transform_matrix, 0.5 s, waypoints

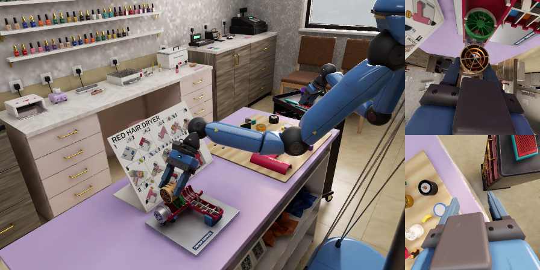R 501 -386 120, 46 -19 -87, -37 -93 0, 68. L 549 640 133, 0 71 -70, -100 0 0, 54. Base. Camera -42 1165 730, 57 -68 -46, -78 -63 -4
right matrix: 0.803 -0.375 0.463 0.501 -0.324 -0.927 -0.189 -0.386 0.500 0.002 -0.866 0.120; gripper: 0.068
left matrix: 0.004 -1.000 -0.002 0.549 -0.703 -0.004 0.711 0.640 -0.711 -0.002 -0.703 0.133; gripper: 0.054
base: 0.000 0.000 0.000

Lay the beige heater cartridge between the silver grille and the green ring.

left matrix: 0.006 -1.000 0.000 0.550 -0.709 -0.004 0.705 0.639 -0.705 -0.004 -0.709 0.114; gripper: 0.044
